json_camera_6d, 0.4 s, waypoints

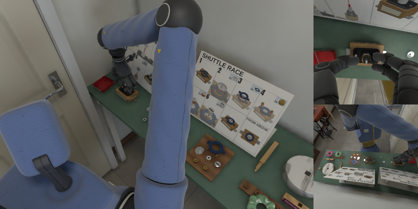R -164 -94 1245, 6 65 76, 71 51 -49, 32, tips 0 -28 159, 15 27 160, -15 27 160. Base. Camera 930, -6 -65 -76
{"arm": {"position": [-0.164, -0.094, 1.245], "rotation": [0.702, -0.570, 0.427, 0.709, 0.508, -0.489], "gripper": 0.032, "thumb": [0.000, -0.028, 0.159], "index": [0.015, 0.027, 0.160], "middle": [-0.015, 0.027, 0.160]}, "base": [0.000, 0.000, 0.000]}

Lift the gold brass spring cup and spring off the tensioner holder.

{"arm": {"position": [-0.163, -0.095, 1.245], "rotation": [0.702, -0.570, 0.427, 0.709, 0.508, -0.489], "gripper": 0.021, "thumb": [0.000, -0.023, 0.158], "index": [0.015, 0.020, 0.160], "middle": [-0.015, 0.020, 0.160]}, "base": [0.000, 0.000, 0.000]}
